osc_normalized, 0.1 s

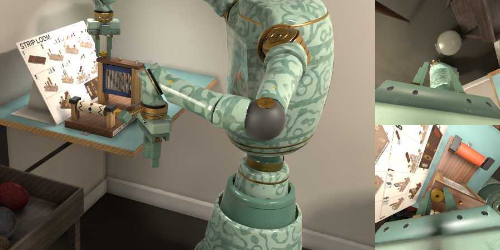R 546 -321 210, 0 0 -100, -99 -16 0, 29. L 431 325 124, 0 0 -100, 26 -97 0, 43. Base. Camera 568 1489 741, -17 -90 -40, -98 16 7

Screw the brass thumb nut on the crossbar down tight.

[0.000, 0.000, 0.000, -0.006, 0.005, -0.316, 0.58, 0.000, 0.000, 0.000, 0.000, 0.000, 0.000, 0.22, 0.000, 0.000, 0.000]
